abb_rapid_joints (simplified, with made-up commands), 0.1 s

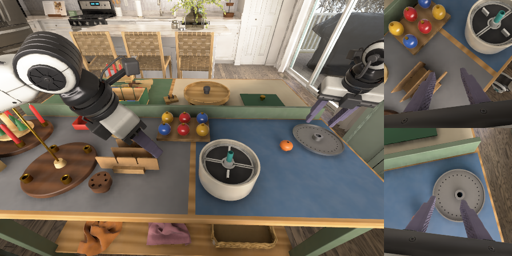R joints 99 59 -92 80 -101 82 43, 593 -445 110, 32 -13 -94, -38 -92 0, 57. L joints 86 46 -68 121 85 -87 -148, 447 113 138, 30 -27 -92, -67 -75 0, 56. Torso joints 325. Base. Head 0 40. Camera 155 0 444, 77 0 -64, 0 -100 0
T_ROB_R: MoveAbsJ [98.8,59.0,-91.5,79.5,-100.6,81.9,43.4], v10, fine, tool0;
T_ROB_R: g_MoveTo 56.5;
T_ROB_L: MoveAbsJ [85.8,46.4,-68.0,120.9,84.7,-87.5,-148.4], v10, fine, tool0;
T_ROB_L: g_MoveTo 56.5;
Set_torso [325.3];
Set_base [0.0,0.0,0.0];
Set_head [-0.1,40.0];

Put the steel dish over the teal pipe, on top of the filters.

T_ROB_R: MoveAbsJ [96.3,58.7,-91.5,72.8,-100.7,78.6,38.6], v300, fine, tool0;
Set_head [-0.2,40.0];
